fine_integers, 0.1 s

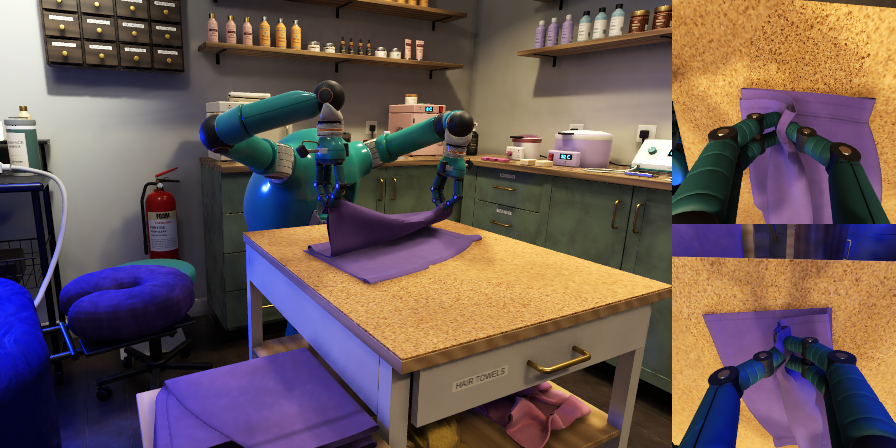R 520 -381 919, 7 -2 -100, -97 21 -8, 0, tips 0 -7 143, 12 8 145, -12 7 145. L 558 42 866, -16 4 -99, 96 -21 -16, 2, tips 0 9 144, 12 -10 145, -12 -9 145. Base. Camera 1267 -1100 1102, -70 68 -22, 70 72 1
52005,-38061,91930,-19449,24065,-920,0,0,-688,14263,1151,750,14529,-1151,700,14488,55752,4205,86578,-23380,-18892,1503,165,0,916,14370,1152,-1023,14542,-1152,-896,14525,0,0,0

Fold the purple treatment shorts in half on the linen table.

54000,-38496,89927,-19608,24265,-347,0,0,953,13355,1151,-648,13884,-1152,-574,13859,56838,3933,85682,-23274,-18799,1716,0,0,-965,13370,1151,436,13894,-1151,607,13822,-4,-1,0
